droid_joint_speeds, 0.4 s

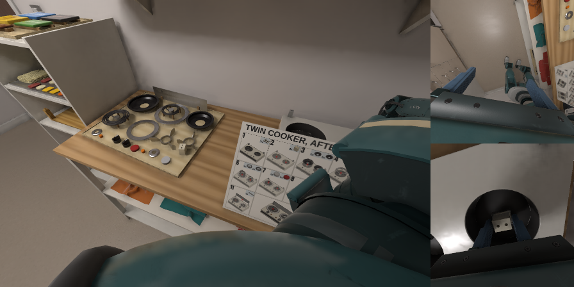R joints 96 98 -134 44 -60 63 -5, 137 -787 60, 1 0 -100, -83 -55 0, 42. L joints -4 133 35 104 139 -102 34, 328 296 493, 0 0 -100, 0 -100 0, 110. Torso joints 494. Base. Head -34 46. Camera 96 -46 563, 58 -39 -72, -56 -83 0

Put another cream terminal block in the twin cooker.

[-0.04, 0.04, 0.16, 0.04, -0.13, 0.06, 0.04, 0.56, 0.00, 0.00, 0.00, 0.00, 0.00, 0.00, 0.00, 0.00, 0.000, 0.000, 0.000, 0.000, 0.00, 0.00]
